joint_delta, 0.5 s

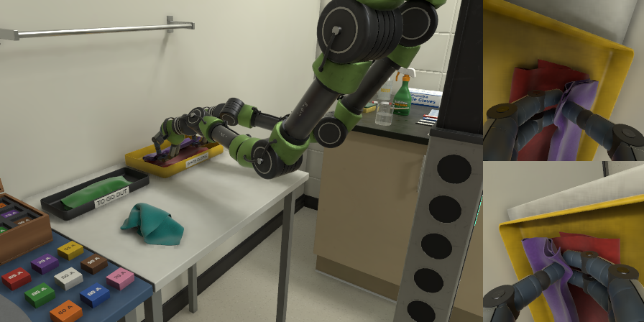R joints -12 24 75 -34 -31 -142, 783 -123 41, 55 -1 -84, -83 13 -54, 0, tips 0 -7 141, 12 8 145, -12 9 145. L joints -18 27 71 -41 -32 -134, 785 62 41, 54 0 -84, 83 11 54, 0, tips 0 7 141, 12 -9 145, -12 -9 145. Torso joints 610. Base. Camera -179 1007 549, 51 -78 -37, -83 -56 2

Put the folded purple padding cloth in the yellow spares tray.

R513588431668326337500t500520489i500481491m500480490 L515589425691346319500t500481490i500520490m500519491 B500500500
